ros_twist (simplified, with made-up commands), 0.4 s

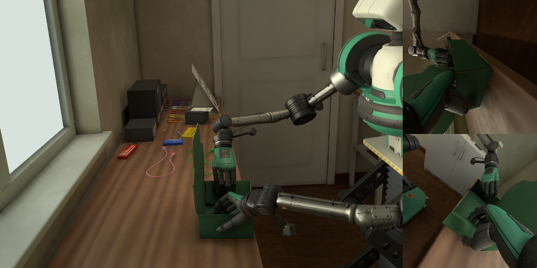R 502 -116 806, 0 3 -100, -1 100 3, 43, tips 15 25 125, 21 84 126, 4 83 125, -12 77 121, -27 91 109. L 543 99 795, 73 -13 -68, 17 99 -1, 4, tips 15 -34 124, 20 -52 126, 4 -52 125, -13 -51 121, -28 -52 109. Base. Camera 572 1081 1371, 1 -96 -30, -100 0 -5

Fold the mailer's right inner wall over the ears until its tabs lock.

right_twist: {linear: {x: 0.000, y: -0.019, z: -0.003}, angular: {x: -0.03, y: 0.00, z: 0.04}}
right_gripper: {position: 0.038}
right_thumb: {thumb_x: -0.002, thumb_y: 0.010, thumb_z: 0.000}
right_index: {index_x: 0.001, index_y: 0.005, index_z: 0.000}
right_middle: {middle_x: 0.000, middle_y: 0.000, middle_z: 0.000}
right_ring: {ring_x: 0.000, ring_y: 0.000, ring_z: 0.000}
right_little: {little_x: 0.000, little_y: 0.000, little_z: 0.000}
left_twist: {linear: {x: 0.000, y: 0.000, z: 0.000}, angular: {x: 0.00, y: 0.00, z: 0.00}}
left_gripper: {position: 0.000}
left_thumb: {thumb_x: 0.000, thumb_y: 0.000, thumb_z: 0.000}
left_index: {index_x: 0.000, index_y: 0.000, index_z: 0.000}
left_middle: {middle_x: 0.000, middle_y: 0.000, middle_z: 0.000}
left_ring: {ring_x: 0.000, ring_y: 0.000, ring_z: 0.000}
left_little: {little_x: 0.000, little_y: 0.000, little_z: 0.000}
cmd_vel: {linear: {x: 0.000, y: 0.000}, angular: {z: 0.000}}
